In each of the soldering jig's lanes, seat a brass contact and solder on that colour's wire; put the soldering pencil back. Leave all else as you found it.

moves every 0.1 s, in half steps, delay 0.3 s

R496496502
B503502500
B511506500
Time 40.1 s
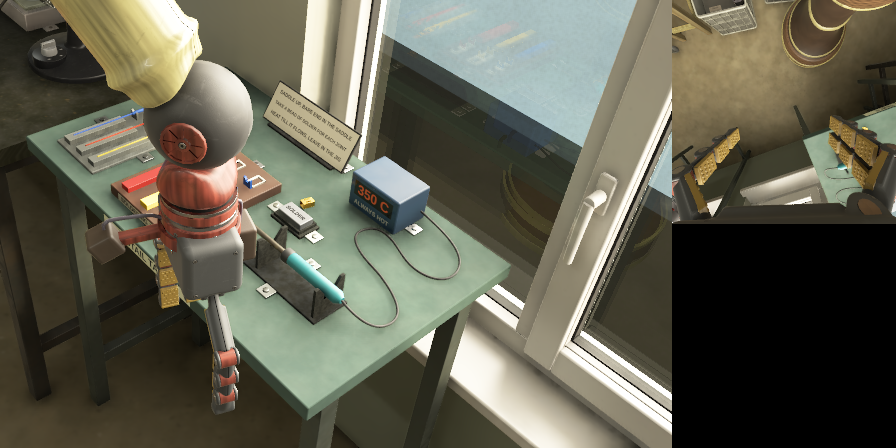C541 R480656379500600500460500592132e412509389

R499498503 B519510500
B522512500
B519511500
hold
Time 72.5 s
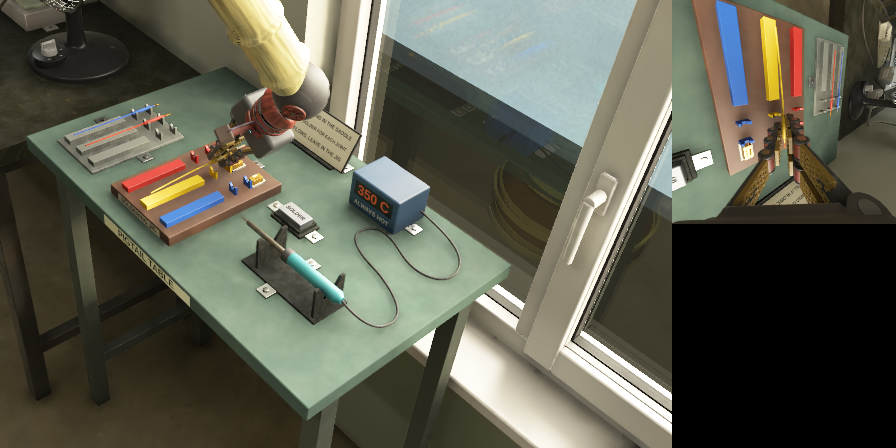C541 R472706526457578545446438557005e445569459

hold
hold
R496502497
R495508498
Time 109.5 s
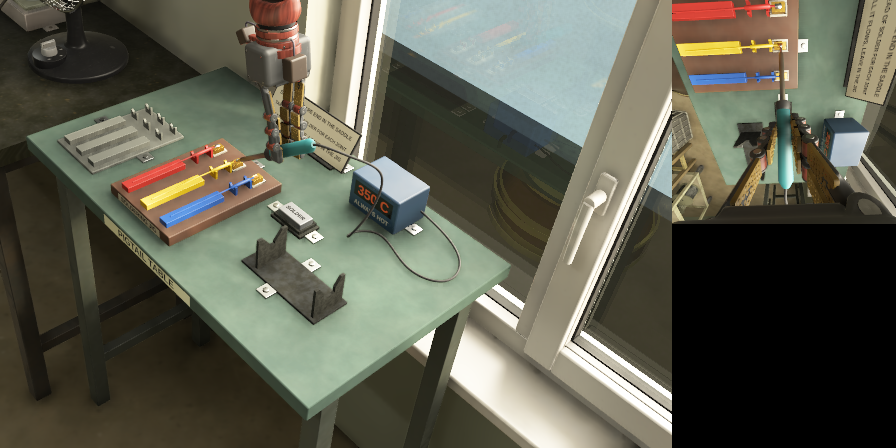C541 R497688512512598487573500569021e431547469

hold
hold
hold
hold
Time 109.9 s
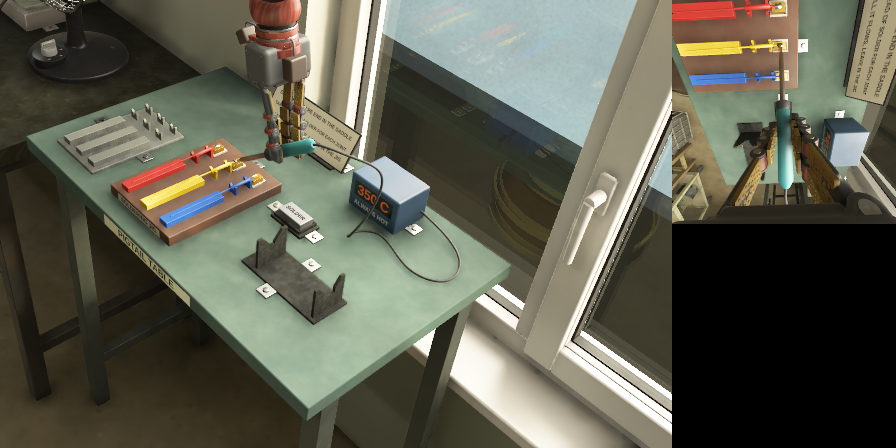C541 R497688512512598487573500569021e431547469

hold
R500486496
R505476491
R519470475
R536474455
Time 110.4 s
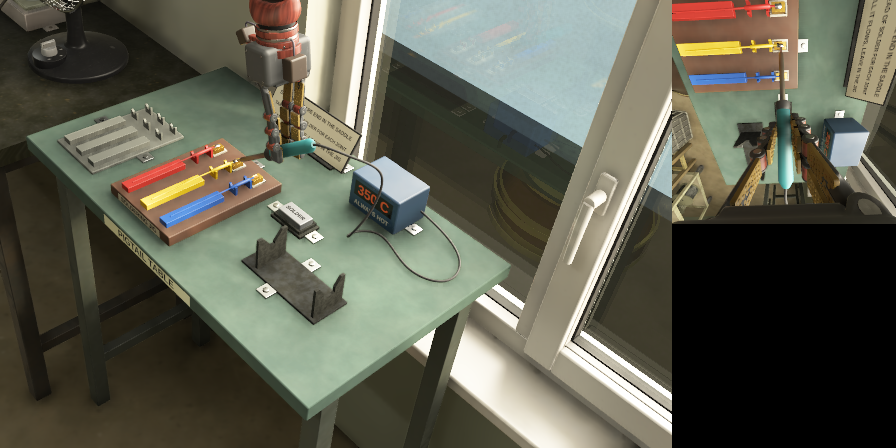C541 R497688512512598487573500569021e431547469

R554480438
R564488426
R567496422
R565500423
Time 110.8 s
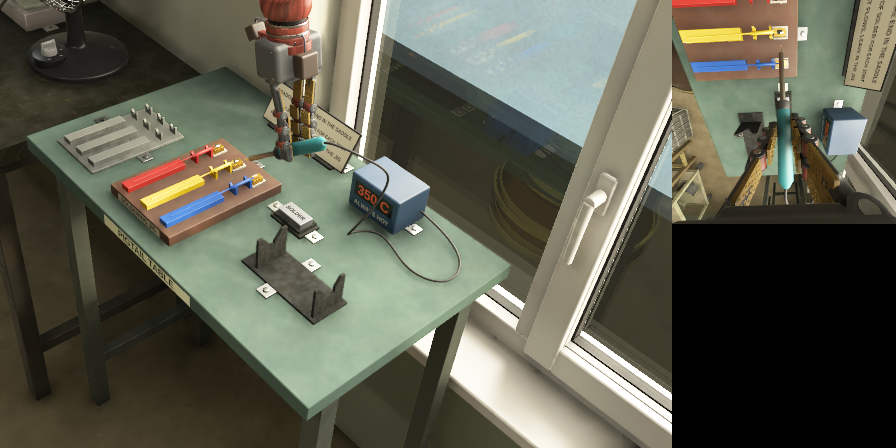C541 R502683506512598487573500569021e432544466

R558510433
R546520444
R527526464
R514524482
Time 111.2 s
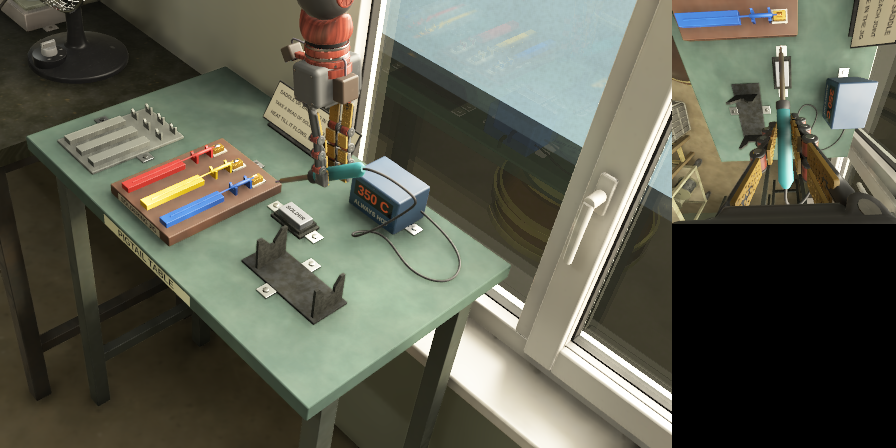C541 R516683491512599488573500569021e440545457

R501520493
R498512496
hold
hold
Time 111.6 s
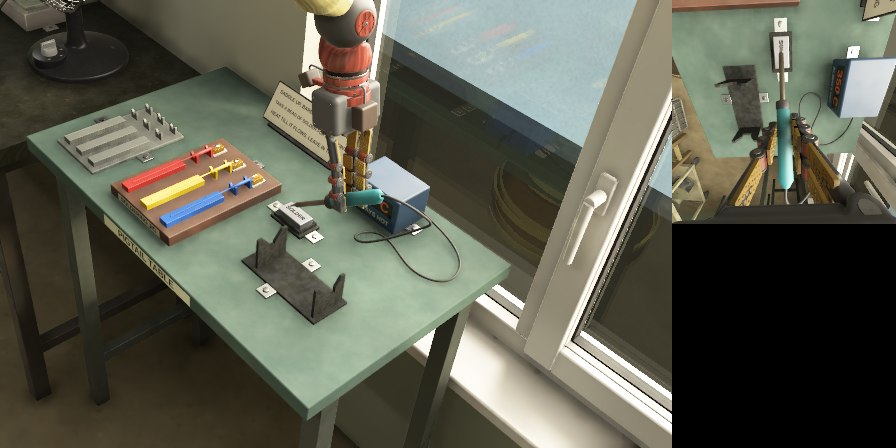C541 R522689485512598487573500569021e445550454

hold
R499498498
hold
hold
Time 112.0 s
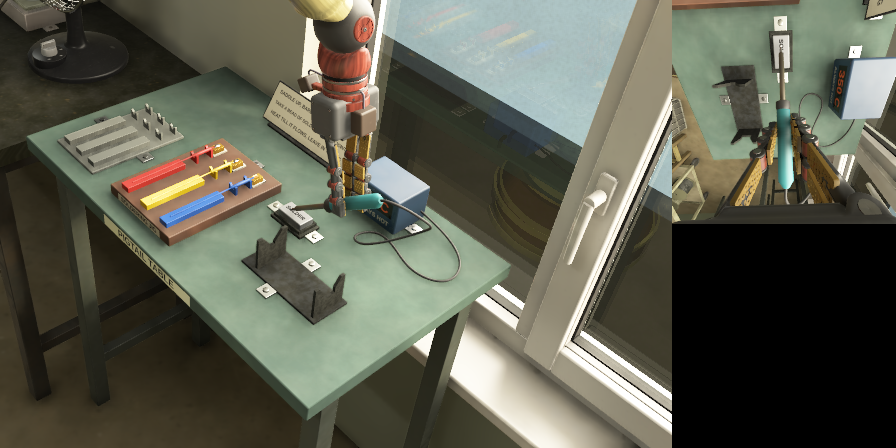C541 R522690485512598487573500569021e445552454

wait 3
R499486498
R496474500
R483458515
R465456533
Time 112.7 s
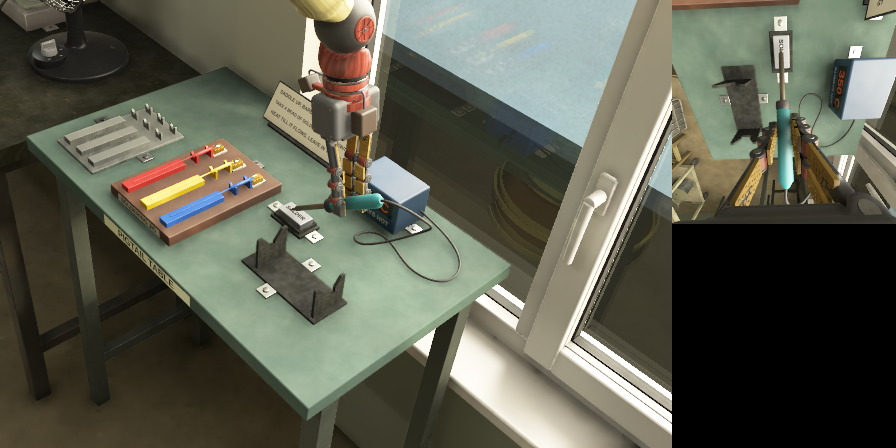C541 R522691485512599488572500569021e445552454

R449466554
R440484563
R444498559
R456506546
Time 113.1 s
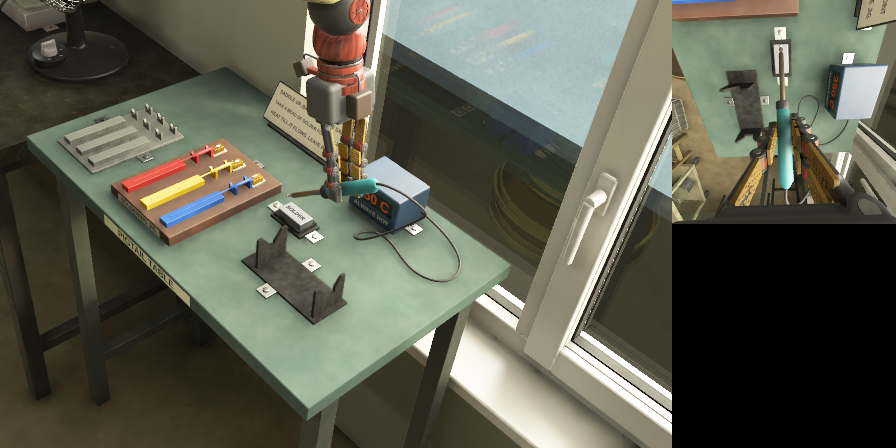C541 R519684489512598487573500569021e442547455

R474512524
R488514508
hold
hold
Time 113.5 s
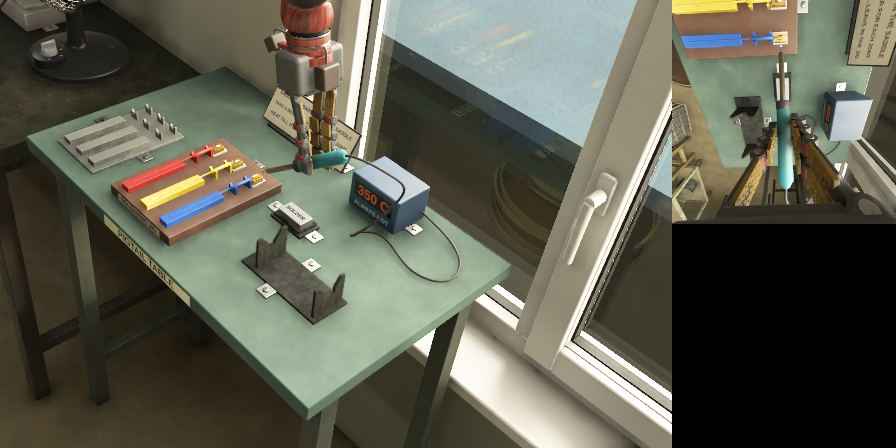C541 R508684501513598487573500569021e436545462

hold
hold
hold
hold
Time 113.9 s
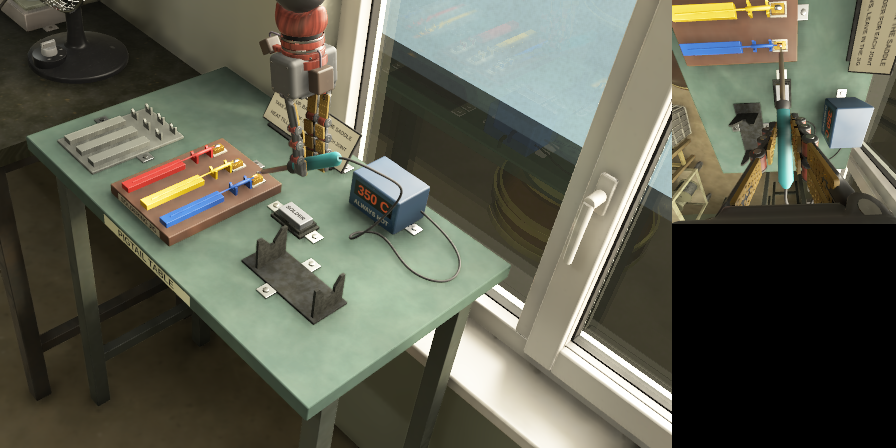C541 R506686502512598487573500569021e436546463

R498502496
R498506496
R498506496
R499504498
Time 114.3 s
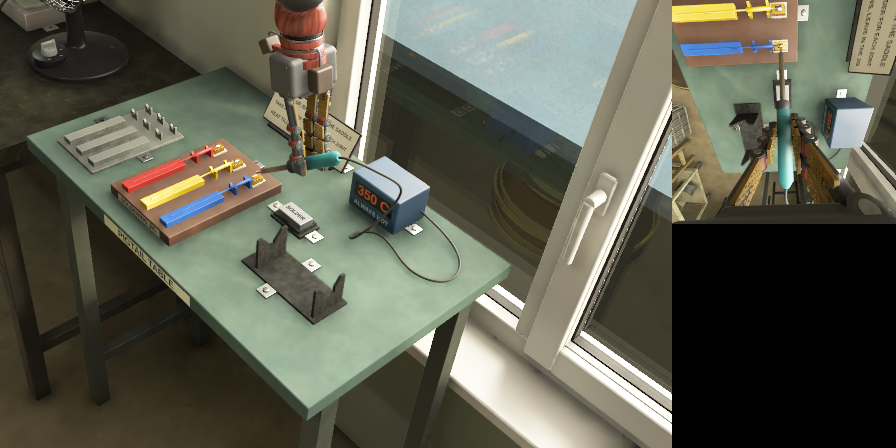C541 R506686502512598487573500569021e436546463

hold
hold
hold
hold
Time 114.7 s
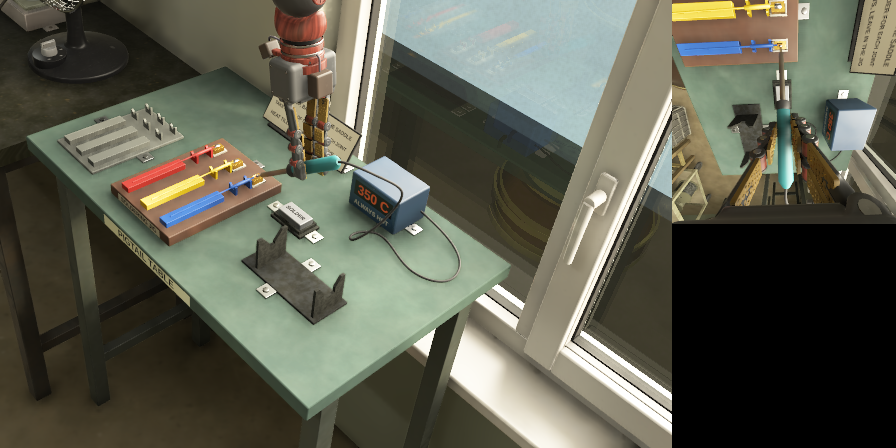C541 R506688502512598487573500569021e436548464

hold
hold
hold
hold
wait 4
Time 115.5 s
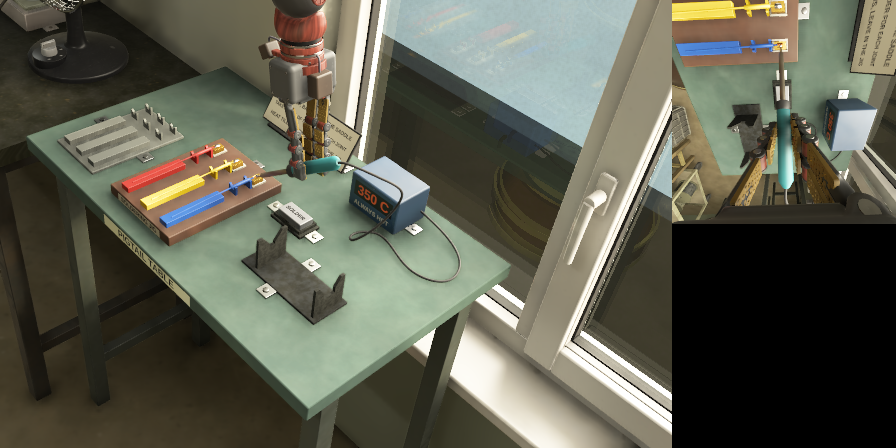C541 R506688502512598487573500569021e436548464

hold
hold
hold
hold
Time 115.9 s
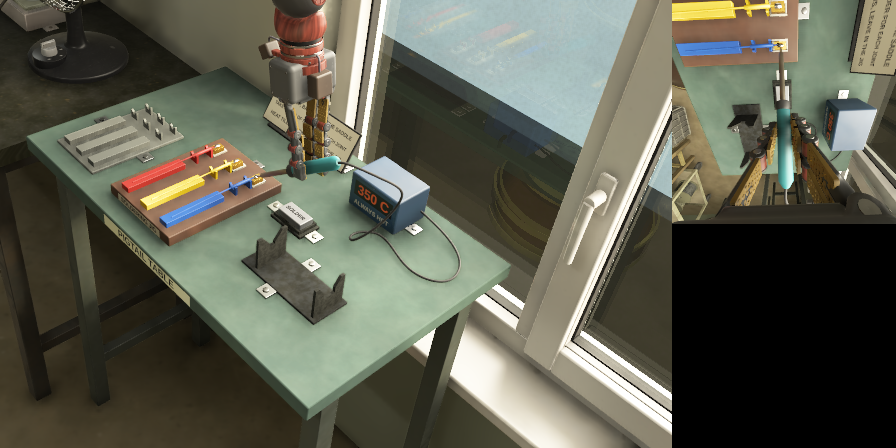C541 R506688502512598487573500569021e436548464

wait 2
R498482496
R498466496
R501442488504500503500
R502434477508500507500
R506452459513500513500
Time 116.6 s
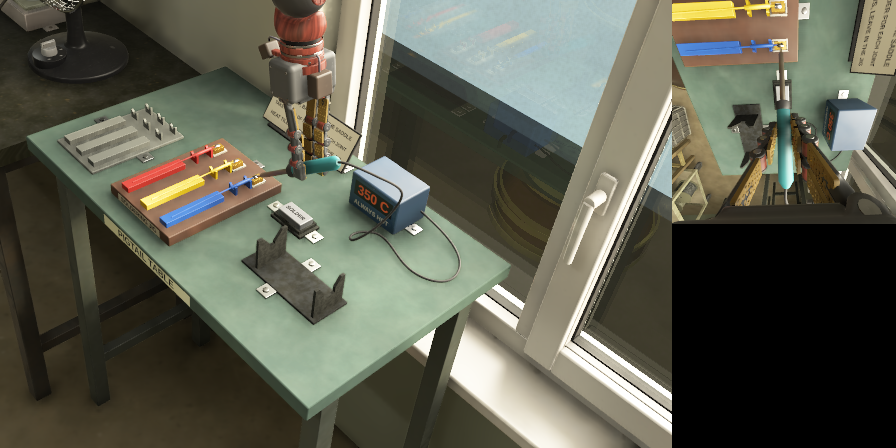C541 R506687502512598487573500569021e436547463

R507488438518500518500
R509522424523500524500
R508536418528500526500
R506544417528500526500
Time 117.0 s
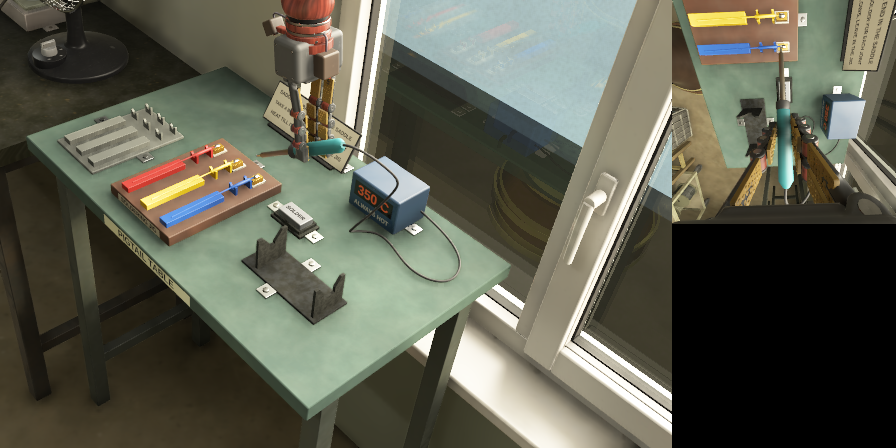C541 R507676498508599492572500569021e435539457

R502548419528500526500
R499548422528500526500
R497554426528500524500
R496564437526500521500
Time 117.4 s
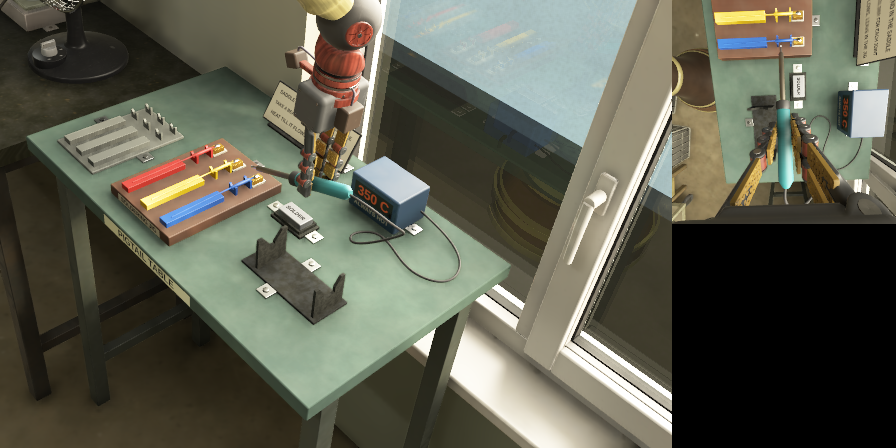C541 R509683483490599510572500569021e445543444

R496572451520500517500
R495566471512502510500
R497550490
R496530500
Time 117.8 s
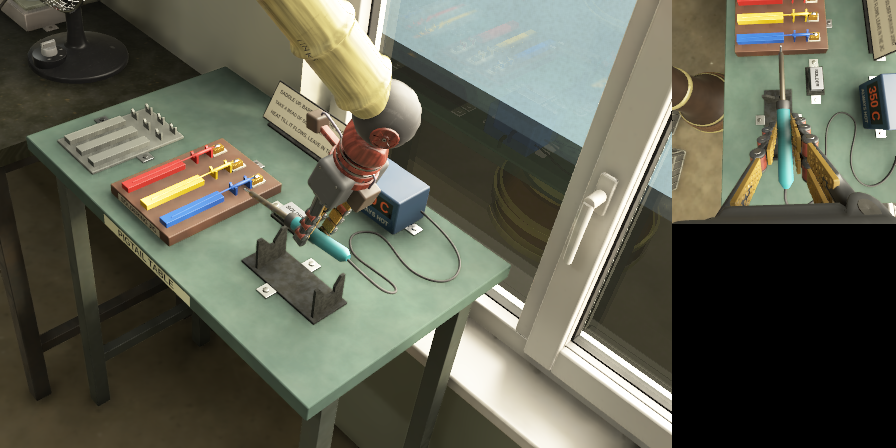C541 R509695468473592529572500569021e456556430

R496514502
R497504499
hold
hold
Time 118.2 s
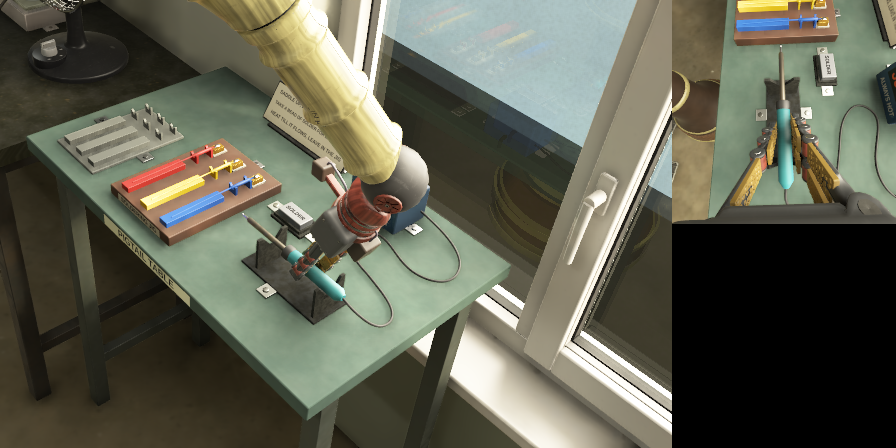C541 R509707465468589534573500569021e461567426

hold
hold
hold
R496496500
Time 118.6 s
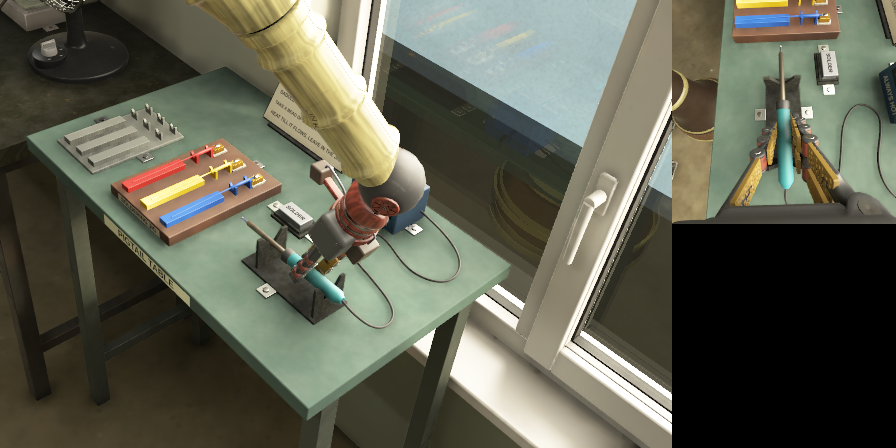C541 R509708465469589534573499568021e461568427

hold
hold
R496496500
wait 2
R497496499500500500512
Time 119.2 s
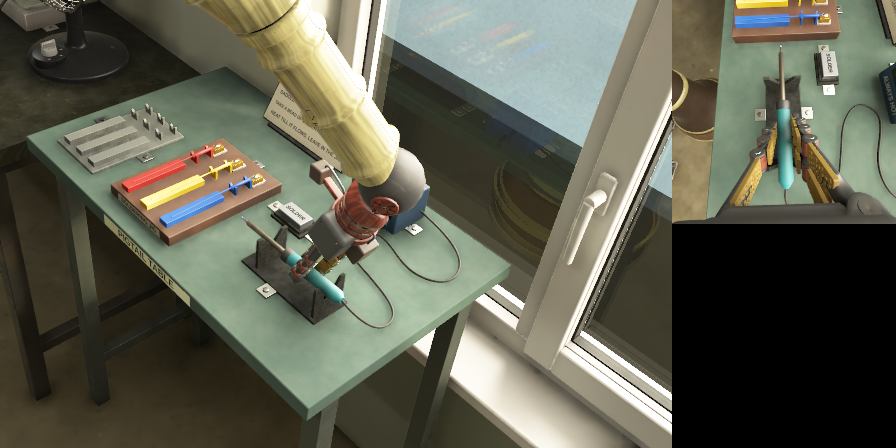C541 R508708465469589534573499568021e461567427

hold
hold
hold
hold
hold
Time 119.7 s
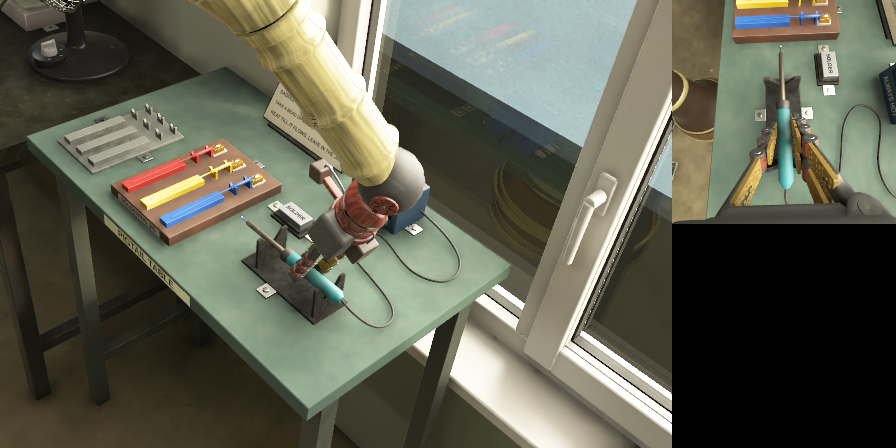C541 R508708465469589534573500568023e461567427

hold
hold
R497486499
R497472499500500500527
R500448500
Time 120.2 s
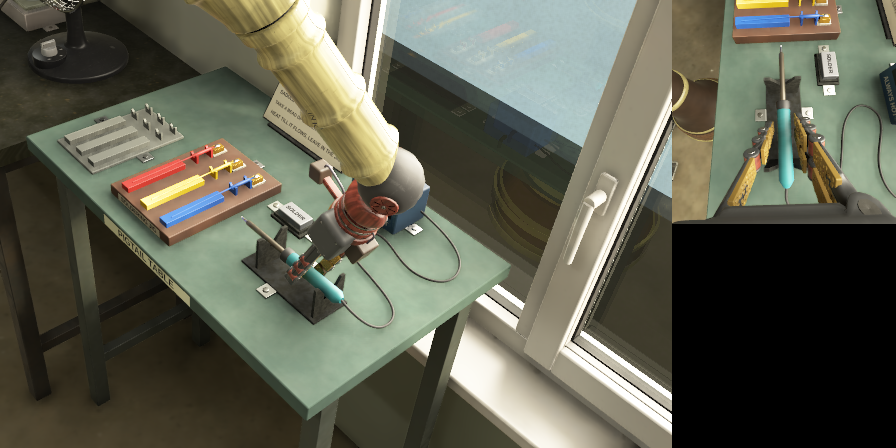C541 R508708465469589534573500568033e461567427

R498432501
R500420500
R497422499
R497440499
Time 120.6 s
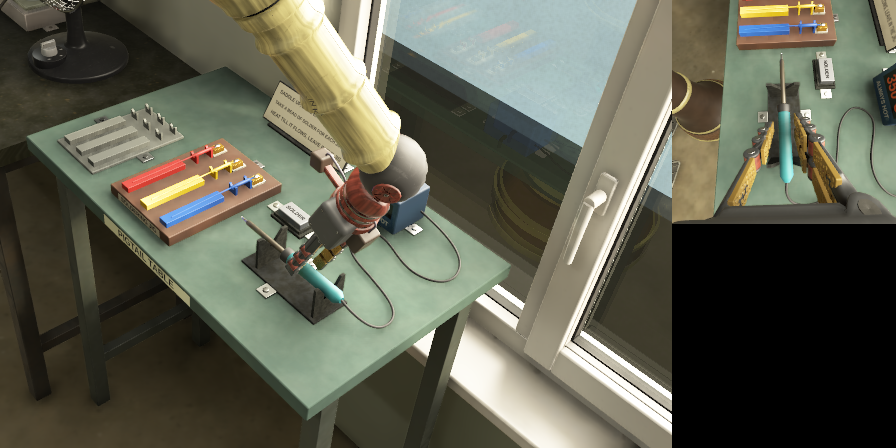C541 R508701465469589534573500568033e460564427

R497462499
R497482499
hold
hold
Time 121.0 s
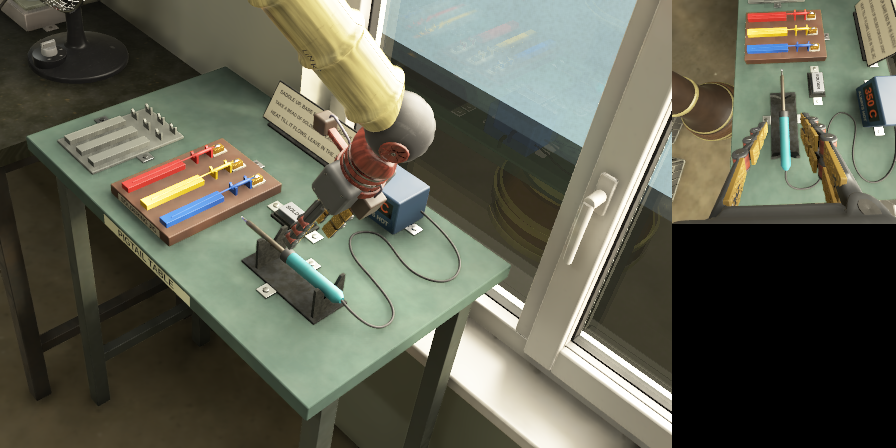C541 R508688465469589534573499568058e456553426

hold
hold
hold
hold
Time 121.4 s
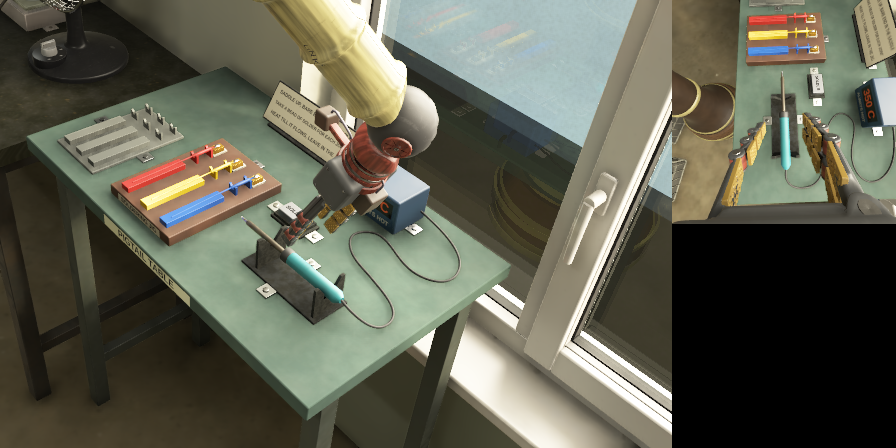C541 R508687465469589534573500568060e456552426

hold
hold
hold
hold
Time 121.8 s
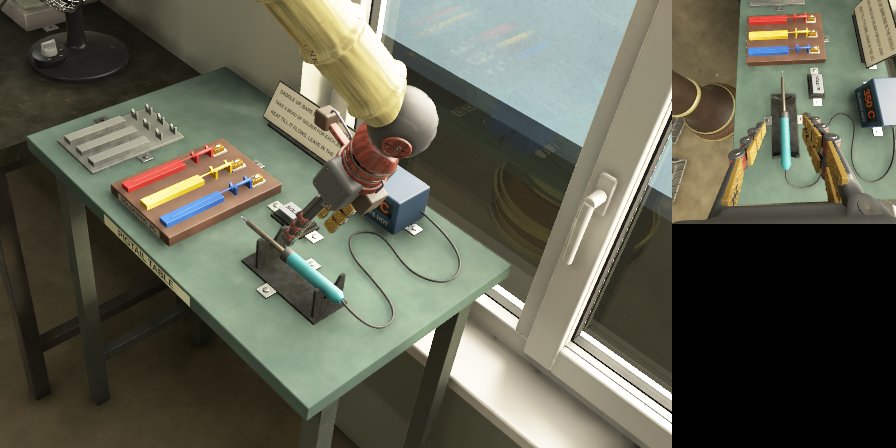C541 R508687465469589534573500568060e456552426

hold
hold
hold
hold
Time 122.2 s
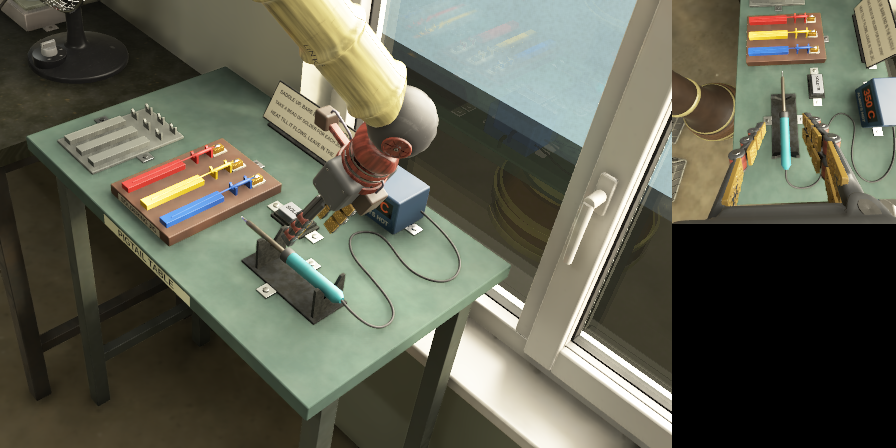C541 R508687465469589534573500568060e456552426

done
